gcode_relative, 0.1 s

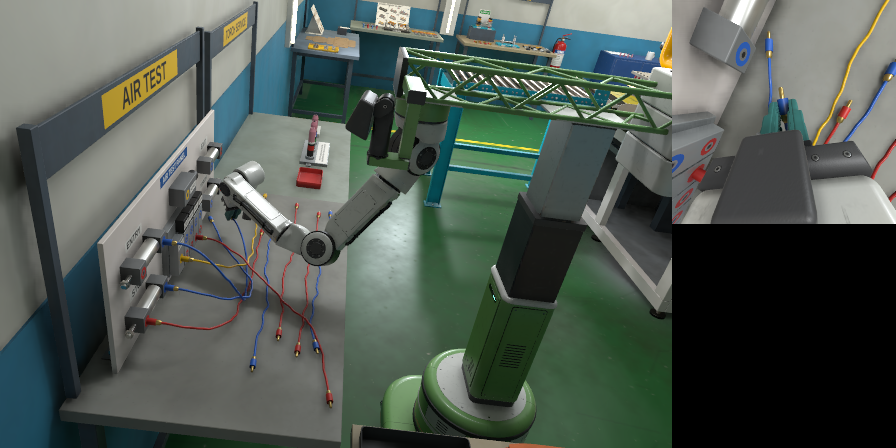R 860 -194 89, 31 -40 -86, -79 -62 0, 14. Base. Camera 545 1331 953, -2 -87 -49, -99 -4 12

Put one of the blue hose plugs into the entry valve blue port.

G91 G1 X1.1 Y13.7 Z6.4 A-0.1 B0.0 C4.2 S0.0
